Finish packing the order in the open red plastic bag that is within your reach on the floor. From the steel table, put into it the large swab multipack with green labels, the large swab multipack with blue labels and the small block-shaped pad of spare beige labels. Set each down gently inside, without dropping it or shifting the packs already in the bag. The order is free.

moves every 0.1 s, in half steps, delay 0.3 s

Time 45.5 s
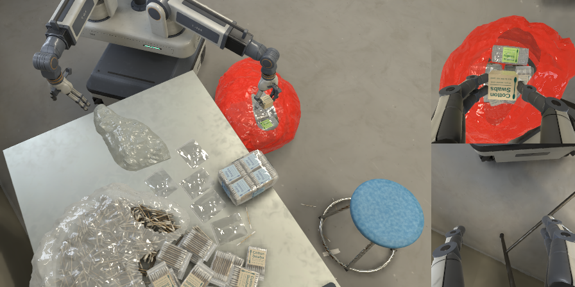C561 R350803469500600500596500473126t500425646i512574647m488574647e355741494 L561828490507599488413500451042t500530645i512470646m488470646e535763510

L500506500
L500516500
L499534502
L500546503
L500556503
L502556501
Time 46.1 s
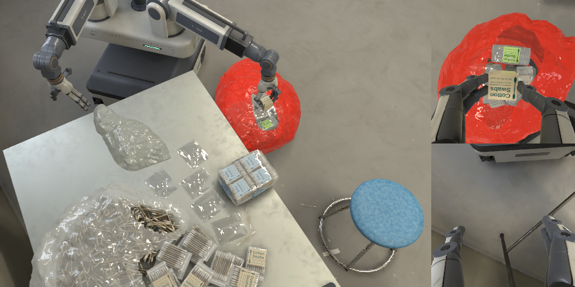C561 R350803469500600500596500473126t500425646i512574647m488574647e355741494 L561831490507599488413500451042t500530645i512470646m488470646e535765510

L500554503
L498548503
L498540503
L499532502
L499526502
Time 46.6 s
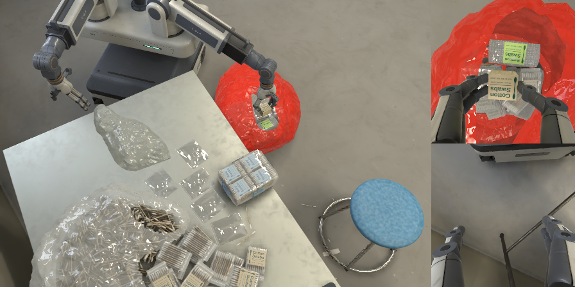C561 R350803469500600500596500473126t500425646i512574647m488574647e355741494 L561845491507599488413500451042t500530645i512470646m488470646e536776510

L499520502
L499514502
L499506502
L500500500
hold
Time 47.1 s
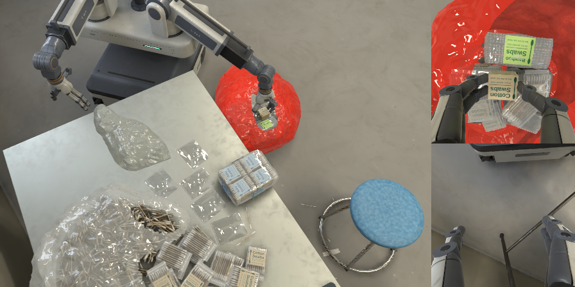C561 R350803469500600500596500473126t500425646i512574647m488574647e355741494 L561854491507599488413500451042t500530645i512470646m488470646e536784510

hold
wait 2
L500500500
L500502500
Lt500487497i500510498m500510498
Lt500500499i500499500m500499500
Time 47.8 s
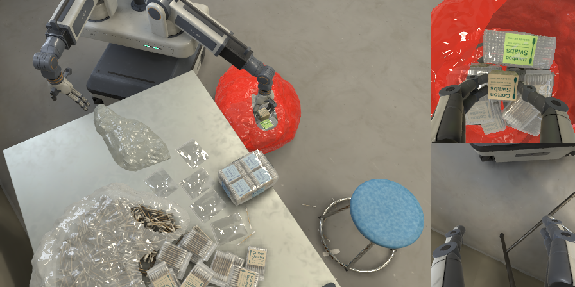C561 R350803469500600500596500473126t500425646i512574647m488574647e355741494 L561855491507599488413500451042t500530645i512470646m488470646e536785510

Lt500509500i500492500m500492500
Lt500510500i500491500m500491500
Lt500509500i500492500m500491500
Lt500504500i500496500
Li500499500m500499500
